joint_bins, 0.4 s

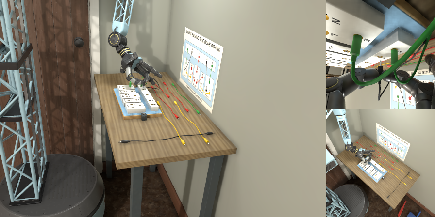R joints -38 87 -8 114 71 -45 -61, 519 4 82, 43 -63 -64, 82 57 -1, 3, tips 0 -15 158, 30 94 176, 0 11 161, -30 108 170. Torso joints 900. Camera 265 -1342 616, 24 86 -44, 97 -23 8

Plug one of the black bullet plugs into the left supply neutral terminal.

131 127 128 129 123 131 129 0 128 128 128 128 128 128 128 128 128 128 128 128 128
